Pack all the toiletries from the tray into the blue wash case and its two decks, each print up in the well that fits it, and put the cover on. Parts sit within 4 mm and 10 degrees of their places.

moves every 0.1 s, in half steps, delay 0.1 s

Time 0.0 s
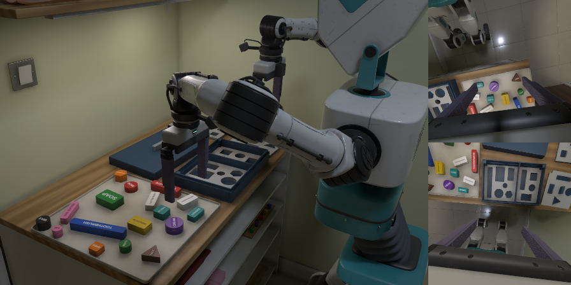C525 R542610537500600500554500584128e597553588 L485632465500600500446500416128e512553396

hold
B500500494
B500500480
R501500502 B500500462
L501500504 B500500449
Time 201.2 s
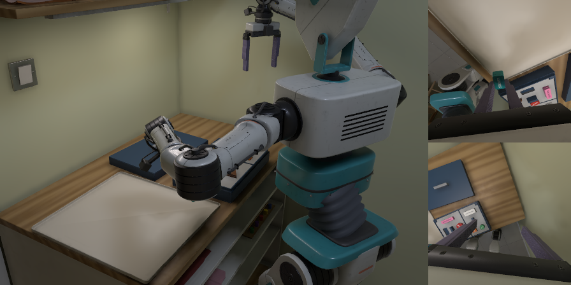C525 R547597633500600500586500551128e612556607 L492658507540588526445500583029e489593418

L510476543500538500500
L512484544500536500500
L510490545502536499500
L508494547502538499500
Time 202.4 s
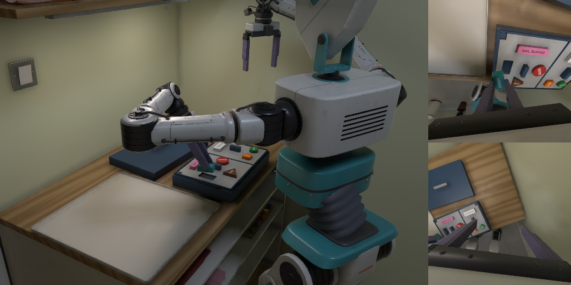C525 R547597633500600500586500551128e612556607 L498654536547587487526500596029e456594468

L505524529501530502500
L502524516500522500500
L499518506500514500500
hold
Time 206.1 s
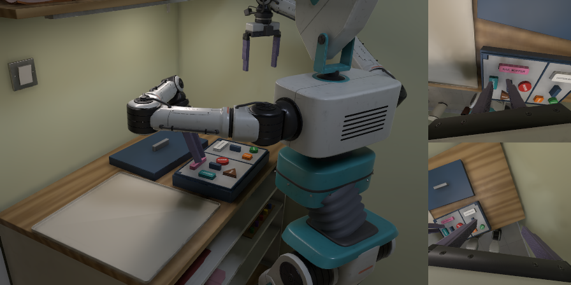C525 R547597633500600500586500551128e612556607 L490657553535592481521512597037e456593491

L458502553495468516500
L458502553498468517500
L456502554498468517500
L456502554497468515500
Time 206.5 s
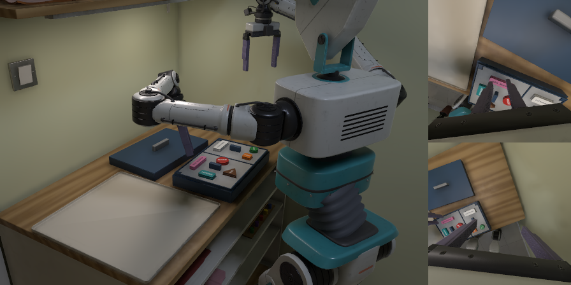C525 R547597633500600500586500551128e612556607 L481657565527595485495517598037e457591500

L456500554498468514500
L456500554499466516500
L459502555499466516500e517488538
L458502553501466514500
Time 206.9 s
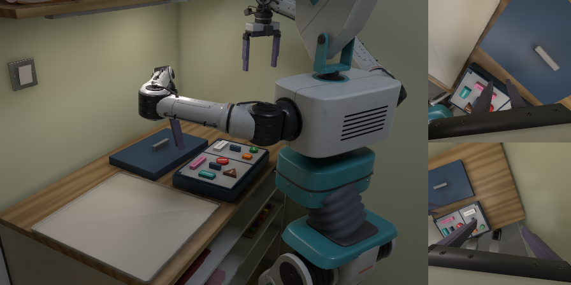C525 R547597633500600500586500551128e612556607 L470657579519598490464516592037e461589512

L456500554501466514500
L456500554501466514500
L456502554503466513500
L459502555503466513500
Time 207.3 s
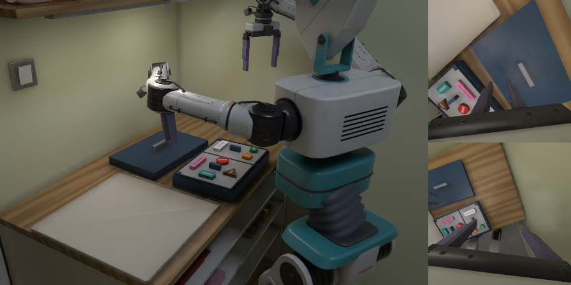C525 R547597633500600500586500551128e612556607 L462657590512599494443512581037e465589520

L458506553504468515500
L461514548504470512500
L468522540505472509500
L481524525505478509500
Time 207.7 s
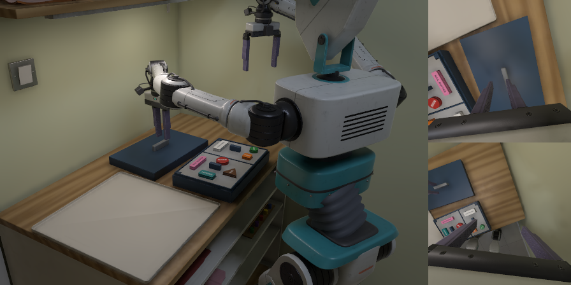C525 R547597633500600500586500551128e612556607 L452660603503600498422504562037e475591534

L491520512502486506500
L497512502
L498504501501500502500
hold
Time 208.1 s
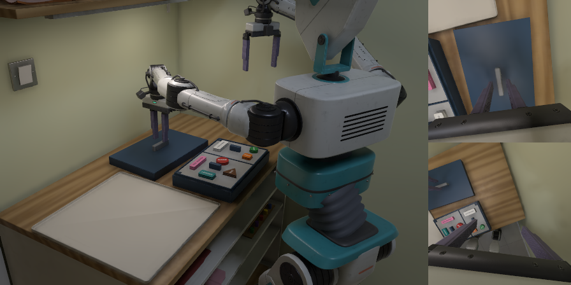C525 R547597633500600500586500551128e612556607 L450663605500600500416500555037e476593534

L500498500
L503502500
L503514500
L502526499
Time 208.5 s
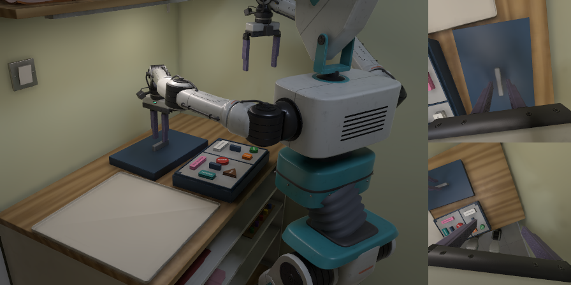C525 R547597633500600500586500551128e612556607 L450663605500600500417500555037e476593534

L500530500e500508500
L500530500
L501522502
L501514502
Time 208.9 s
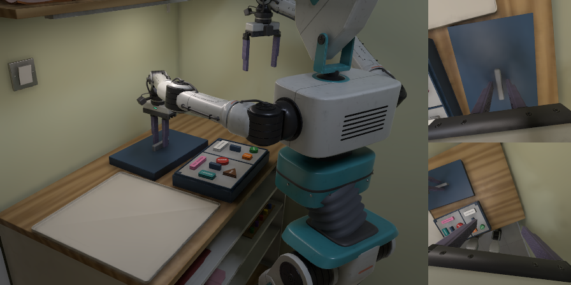C525 R547597633500600500586500551128e612556607 L450669605500600500417500555037e476595534

L500504500
hold
hold
hold
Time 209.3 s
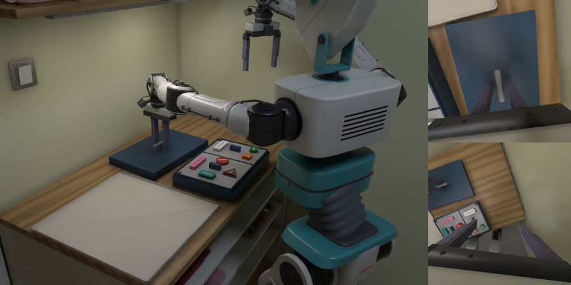C525 R547597633500600500586500551128e612556607 L450671605500600500417500555037e476596534

L500500500500498500471
hold
hold
hold
hold
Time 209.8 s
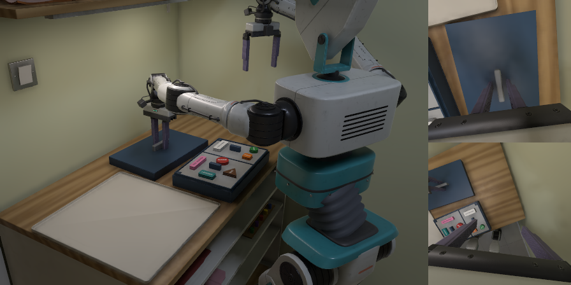C525 R547597633500600500586500551128e612556607 L450671605500600500416500555029e476596534

hold
hold
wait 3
L500486500
L500466500
